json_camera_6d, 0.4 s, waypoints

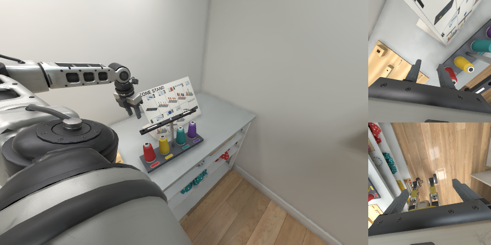R 352 118 111, 0 79 62, 65 47 -60, 110. L -244 -39 605, -2 69 73, 91 31 -27, 42. Base. Head 49 38. Camera 553, 0 -79 -62
{"right": {"position": [0.352, 0.118, 0.111], "rotation": [0.760, -0.400, 0.513, 0.650, 0.469, -0.598], "gripper": 0.110}, "left": {"position": [-0.244, -0.039, 0.605], "rotation": [0.414, -0.656, 0.630, 0.910, 0.313, -0.272], "gripper": 0.042}, "base": [0.000, 0.000, 0.000], "head": [0.863, 0.663]}

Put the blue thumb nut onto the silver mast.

{"right": {"position": [0.352, 0.118, 0.111], "rotation": [0.760, -0.400, 0.513, 0.650, 0.469, -0.598], "gripper": 0.110}, "left": {"position": [-0.364, -0.021, 0.649], "rotation": [0.010, -0.793, 0.609, 0.996, 0.061, 0.063], "gripper": 0.042}, "base": [0.000, 0.000, 0.000], "head": [0.863, 0.663]}
